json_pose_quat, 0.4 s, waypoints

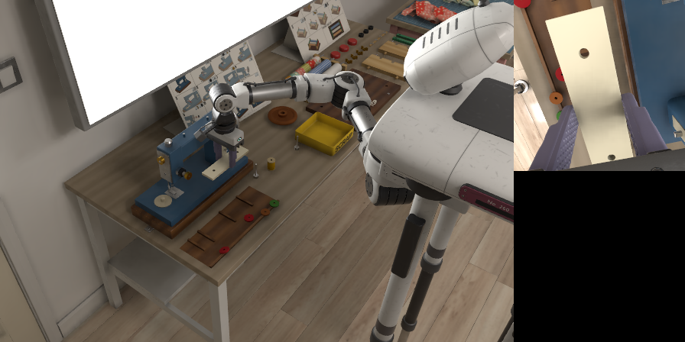R 745 35 212, 0 0 -100, 100 -1 0, 44. Base. Camera -81 960 1266, 45 -59 -66, -79 -61 0
{"arm": {"position": [0.745, 0.035, 0.212], "rotation": [0.001, -0.710, -0.705, -0.001], "gripper": 0.044}, "base": [0.000, 0.000, 0.000]}

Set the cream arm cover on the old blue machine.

{"arm": {"position": [0.834, 0.029, 0.318], "rotation": [-0.002, -0.706, -0.708, 0.001], "gripper": 0.038}}
